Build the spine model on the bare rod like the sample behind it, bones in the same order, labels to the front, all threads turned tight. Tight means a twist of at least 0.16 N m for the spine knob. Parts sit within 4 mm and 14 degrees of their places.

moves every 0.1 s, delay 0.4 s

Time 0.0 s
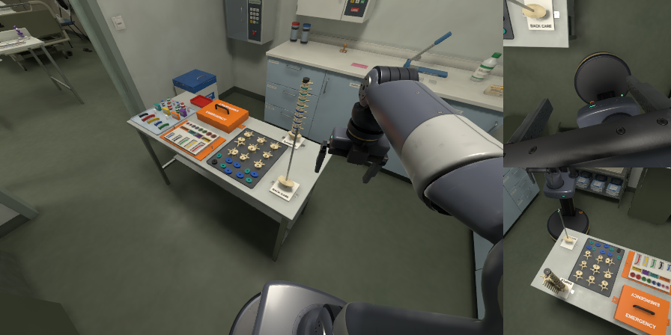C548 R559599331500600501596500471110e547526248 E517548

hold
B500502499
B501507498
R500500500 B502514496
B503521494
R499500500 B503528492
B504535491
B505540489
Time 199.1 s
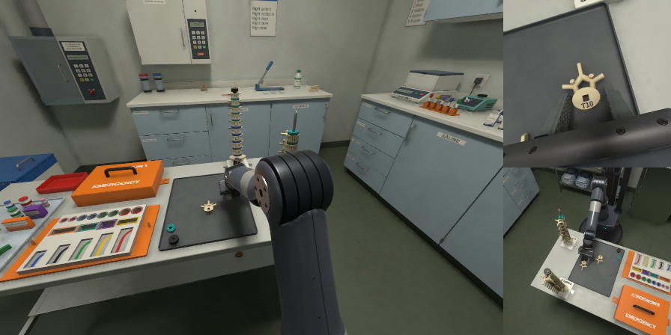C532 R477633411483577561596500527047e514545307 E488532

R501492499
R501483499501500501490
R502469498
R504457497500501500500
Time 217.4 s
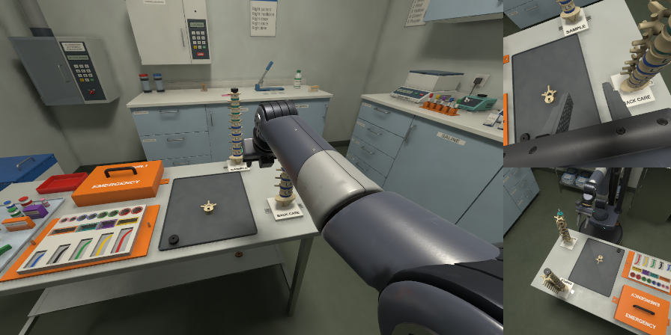C532 R501578376488576563598499520046e532533258 E488532

R465538507500501500500
R464538507
R464537506
R466537506
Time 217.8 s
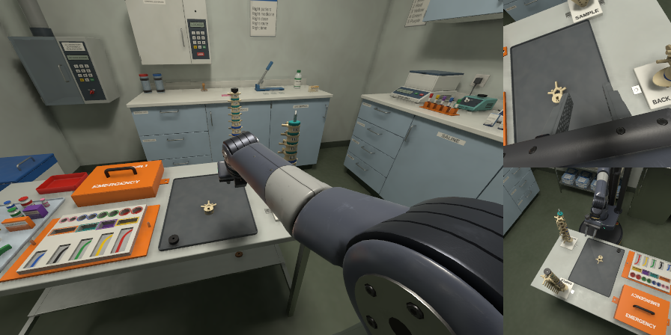C532 R483597378488576563598500518046e528533270 E488532

R469533506500501500500
R477524505
R486514502
R494506501
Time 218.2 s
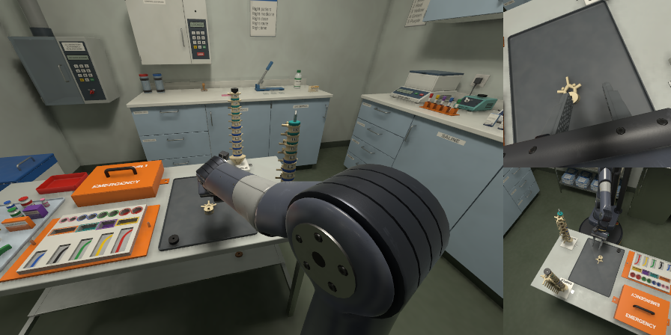C532 R467614381489577563598500518046e518535282 E488532

hold
hold
hold
R501504501500499500500
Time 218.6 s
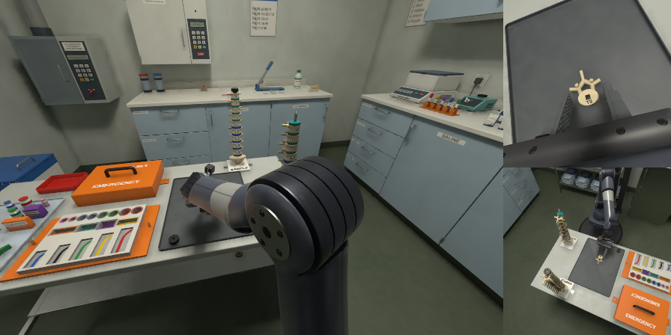C532 R459623383490577563599499517046e512537288 E488532

R500510504500498500500
R499517505
R499521504500499501500
R500517502
R501510501
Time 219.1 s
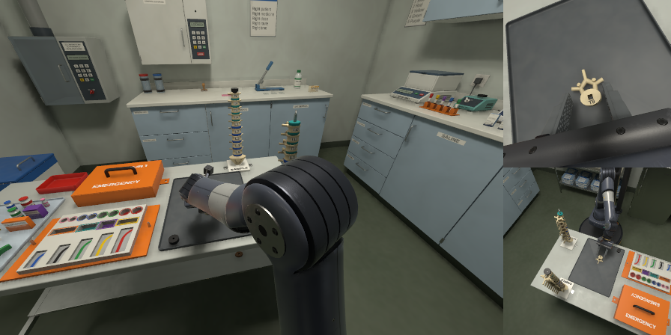C532 R458624383489577563598500518046e511538289 E488532

R501504500
hold
hold
R501499500500500500481
